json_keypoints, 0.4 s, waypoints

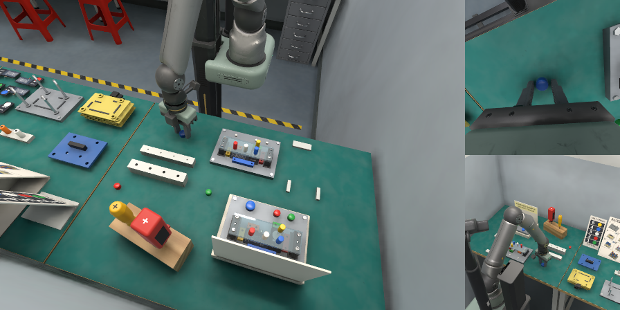R -88 -406 837, 0 0 -100, 96 -27 0, 35. Base. Camera 184 -849 1440, -11 55 -83, 97 26 4
{"arm": {"points": [-87.8, -405.9, 957.4, -114.3, -398.8, 837.3, -61.0, -413.5, 837.4]}, "base": [0.0, 0.0, 0.000]}

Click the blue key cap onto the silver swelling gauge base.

{"arm": {"points": [-87.6, -405.5, 957.6, -108.0, -400.3, 837.6, -67.4, -411.9, 837.6]}, "base": [-0.4, 0.0, 0.000]}
